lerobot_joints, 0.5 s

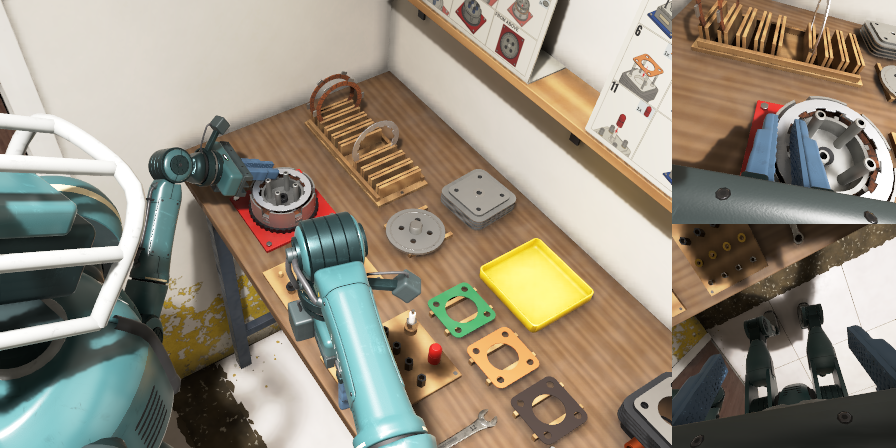R joints 112 25 -81 109 -65 100 -93, 349 -49 288, 0 0 -100, 0 -100 0, 110. L joints 6 0 57 121 37 -78 140, 403 506 70, 86 17 -48, 20 -98 1, 13. Torso joints 402. Base. Camera 214 -482 1047, 21 63 -75, 95 -32 0
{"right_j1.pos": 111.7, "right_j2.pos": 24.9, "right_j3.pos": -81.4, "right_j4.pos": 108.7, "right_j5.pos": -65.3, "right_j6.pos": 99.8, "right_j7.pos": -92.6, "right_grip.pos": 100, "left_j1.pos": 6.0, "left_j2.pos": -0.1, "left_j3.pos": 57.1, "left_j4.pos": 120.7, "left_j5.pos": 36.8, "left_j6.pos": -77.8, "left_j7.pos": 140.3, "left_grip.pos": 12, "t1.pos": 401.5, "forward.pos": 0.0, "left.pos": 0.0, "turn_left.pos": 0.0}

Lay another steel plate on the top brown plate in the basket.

{"right_j1.pos": 111.7, "right_j2.pos": 24.9, "right_j3.pos": -81.4, "right_j4.pos": 108.6, "right_j5.pos": -65.3, "right_j6.pos": 99.8, "right_j7.pos": -92.6, "right_grip.pos": 100, "left_j1.pos": 5.9, "left_j2.pos": -0.3, "left_j3.pos": 57.2, "left_j4.pos": 120.3, "left_j5.pos": 36.9, "left_j6.pos": -77.4, "left_j7.pos": 139.9, "left_grip.pos": 26, "t1.pos": 401.5, "forward.pos": -0.1, "left.pos": 0.0, "turn_left.pos": 0.0}
